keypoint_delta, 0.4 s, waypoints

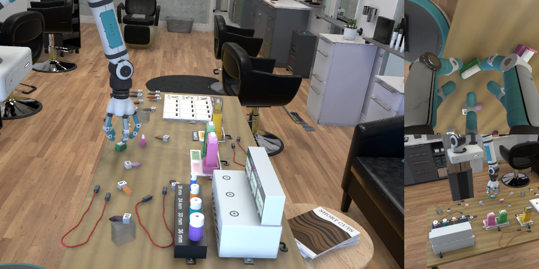R -248 644 1384, 0 100 0, 89 0 -46, 55, tips 0 -36 146, 34 -11 146, 21 29 146, -21 28 146, -34 -11 146. Camera 703, 3 41 91, 100 -8 0

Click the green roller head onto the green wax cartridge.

R500543498500500500499500499t500501500i500500500m500500500r501499499l500500500
